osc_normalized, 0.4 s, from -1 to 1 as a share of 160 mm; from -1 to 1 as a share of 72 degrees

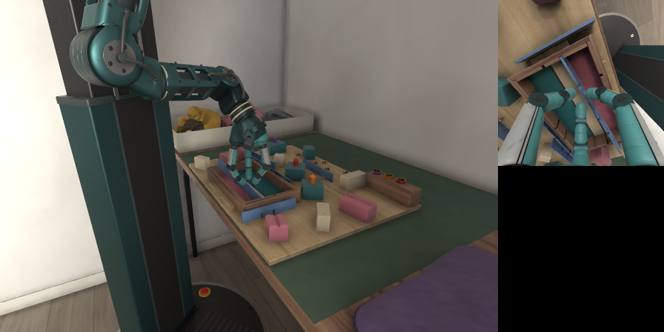R 176 112 75, 0 0 -100, -100 2 0, 19, tips 0 -18 153, 16 9 152, -15 9 153. Base. Camera 488 -470 374, -44 82 -37, 89 46 -2

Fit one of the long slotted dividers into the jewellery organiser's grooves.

[-0.007, 0.008, -0.035, -0.005, 0.076, 0.005, 0.74, 0.000, 0.000, 0.000, 0.000, 0.000, 0.000, 0.000, 0.000, 0.000, 0.000, 0.000, 0.000]
